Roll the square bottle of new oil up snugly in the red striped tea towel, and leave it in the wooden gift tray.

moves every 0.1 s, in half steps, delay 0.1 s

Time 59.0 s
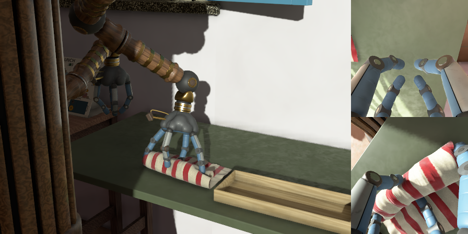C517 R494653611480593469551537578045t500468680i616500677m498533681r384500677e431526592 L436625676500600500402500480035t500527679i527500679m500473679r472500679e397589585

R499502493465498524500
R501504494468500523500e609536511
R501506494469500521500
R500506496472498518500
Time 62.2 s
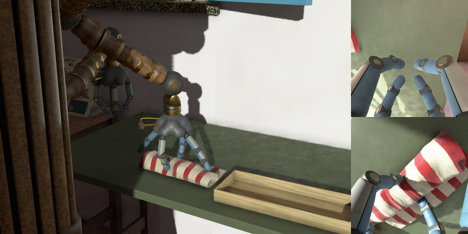C517 R493654614499600499555501583047t500467681i640500662m500533681r360500662e415522585 L436625676500600500402500480035t500527679i527500679m500473679r472500679e398589586

R500498496484500511500i492500506r508500506
R498496495478500514500i492500505r508500505
R498496495474500519500i492500505r508500505e564500533
R498496495471498520500i492500505r508500505
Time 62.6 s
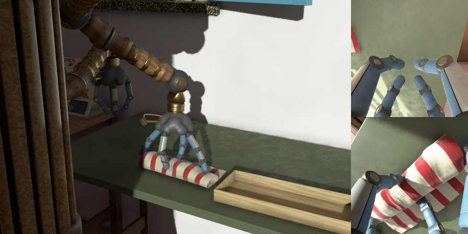C517 R493653613491599486555517582046t500467681i630500669m500533681r370500669e421522589 L436625676500600500402500480035t500527679i527500679m500473679r472500679e398589586

R499498493469498521500i492500505r508500505
R497498492466500522500i491500505r509500504
R497500492466500522500i492500504r509500504
R499502493468500523500i494500503r508500504
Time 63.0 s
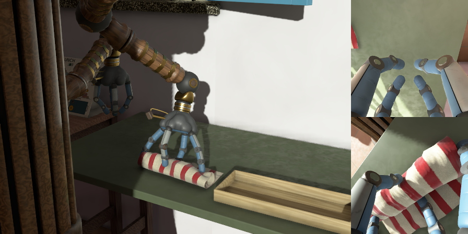C517 R492653612477590463549544575046t500467681i621500675m500533681r377500673e435525594 L436625676500600500402500480035t500527679i527500679m500473679r472500679e398589585

R501502494470500524500i496500502
R502504496471500522500r505500503e612542504
R501504498474500519500
R501502498479500517500t500524489m501466483
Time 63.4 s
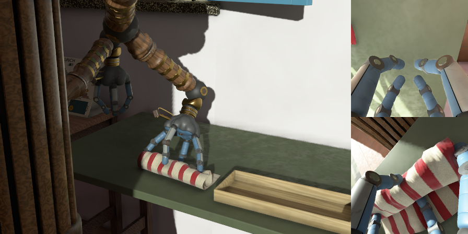C517 R491653611465574443540567562046t500467681i616500677m499533681r383500676e455533596 L436625676500600500402500480035t500527679i527500679m500473679r472500679e397589585

R501498498t500519491i507500496m501473487r493500497
R502496501t500510496i517500491m501486494r481500489
R503496508508500497500t500498498i522500487m501501497r479500487
R508498512515500491500t500502498i519500487m501496497r482500488
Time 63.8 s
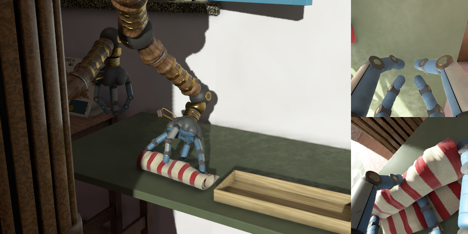C517 R492653611461568438537573558047t500467680i628500671m499534682r371500671e466537595 L436625676500600500402500480035t500527679i527500679m500473679r472500679e397589585

R512496518521500487500t500497498i513500490m501501497r486500489
R515494520522502486500t500499499i509500493m501501498
R517494521524502485500t500494498m501507498e459468508
R517494521528500482500t500497500m500504500r496500496e453466507
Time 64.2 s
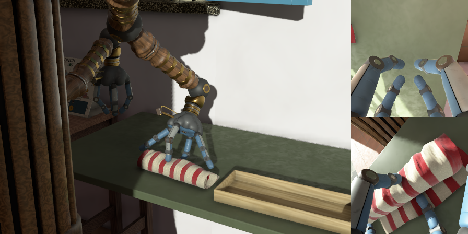C517 R495653616467580450543560567051t500465678i645500658m500535678r357500660e458532596 L436625676500600500402500480035t500527679i527500679m500473679r472500679e397589585

R512490516529500480500t500493501m500508501e439464504
R508486508529502478500t500490501i502500498m500511501
R499482493531502479500t500489500
R492482479531500479500t500491499
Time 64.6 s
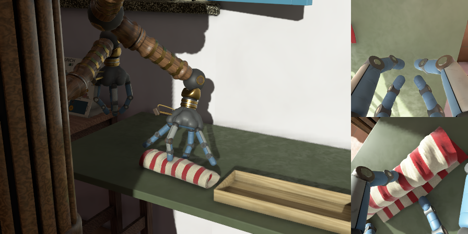C517 R498651620479593469551537577072t500454679i644500659m500545679r357500661e444524597 L436625676500600500402500480035t500527679i527500679m500473679r472500679e397589585

R486490467529500478500t500498500
R484500462529500478500t500501500e417482470
R490512469526500481500
R496520479523500484500t500502500i502500498m500497500r497500497
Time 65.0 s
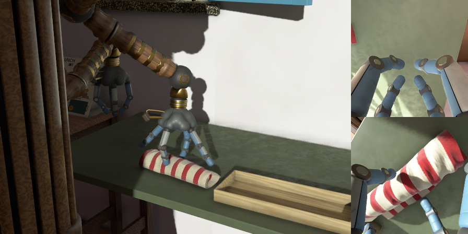C517 R495650614494600492555510583080t500450679i644500659m500549679r357500661e423517592 L435625676500600500402500480035t500527679i527500679m500473679r472500679e398589586

R500520489513500490500t500507500m500492500
R500510496t500512500m500488500
R501504498t500512500m500488500
Rt500512500m500488500
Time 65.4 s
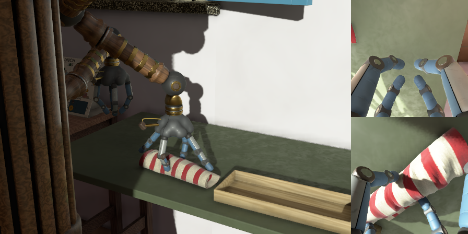C517 R495654613500600500555500583061t500459679i643500660m500540679r358500662e417519587 L436625676500600500402500480035t500527679i527500679m500473679r472500679e398589586

Rt500512500m500488500
R499498497t500512500m500488500
R499498497497500503500t500505498m500494498
R499500497490500507500t500514493i499500500m500481491r498500499
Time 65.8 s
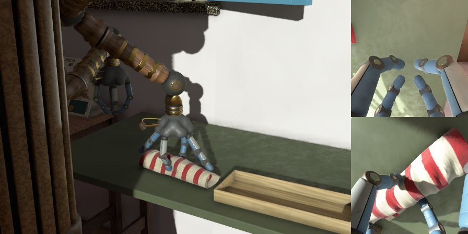C517 R495653613500600499555501583047t500467681i643500660m500534682r358500662e417519587 L436625676500600500402500480035t500527679i527500679m500473679r472500679e398589586

R499502497484500512500t500521490i496500503m500470485r502500502
R500498496477500516500t500523490i493500505m500467484r507500505
R498496495474498519500i494500504r508500506e560504527
R497496492471498520500i496500503r508500506
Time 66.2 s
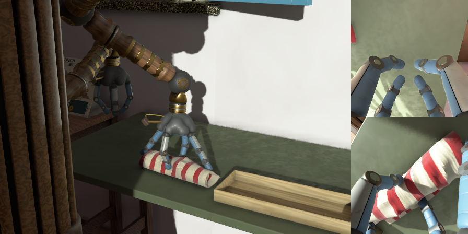C517 R494653612489598484554520582046t500468680i631500670m500533680r364500666e426519592 L436625676500600500402500480035t500527679i527500679m500473679r472500679e398589586

R497498492468498523500t500523489r508500505
R498500490466500522500i501500499r508500505
R499500493466500522500r508500505e590532518
R499502493465498524500r508500505
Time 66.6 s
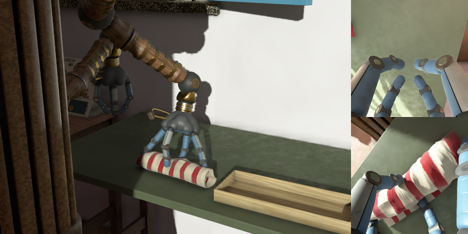C517 R493653611477590464549543575046t500468681i628500672m500533680r372500671e437523595 L436625676500600500402500480035t500527679i527500679m500473679r472500679e397589585

R500504496468498523500
R500504496469500521500i503500498
R500504496472500518500
R500504496480500515500i506500496m500468484
